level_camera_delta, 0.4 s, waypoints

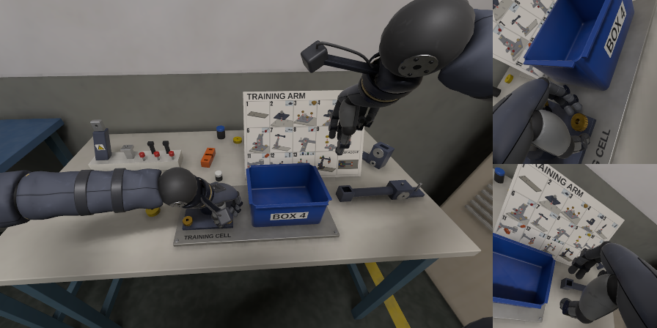R 186 232 350, 0 100 0, 21 0 98, 38, tips 15 20 124, 23 73 125, 6 73 125, -10 40 66, -21 39 59. L -52 478 341, 0 100 0, -62 0 -78, 36, tips 15 -21 125, 24 -72 126, 7 -72 126, -10 -40 66, -21 -39 59. Base. Head -13 40. Camera 524, 0 64 76, 100 0 0

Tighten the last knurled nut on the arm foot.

R500500500500500500501t500499500i500500500m500500500r500499500l499500499 L500492502500413500499t500500500i500500500m500500500r500500500l500500500 B500500500
